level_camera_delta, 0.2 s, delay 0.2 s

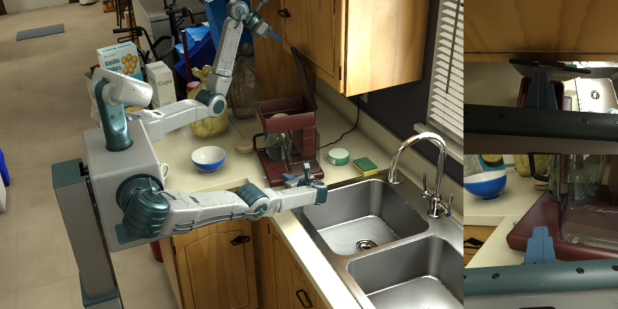R 110 1220 1801, -49 18 85, 87 0 50, 0. L 122 725 2014, 74 66 17, 22 0 -97, 0. Camera 1268, -5 52 85, 100 9 0

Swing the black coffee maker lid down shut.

R497506499499500501500 L515501484501502502500
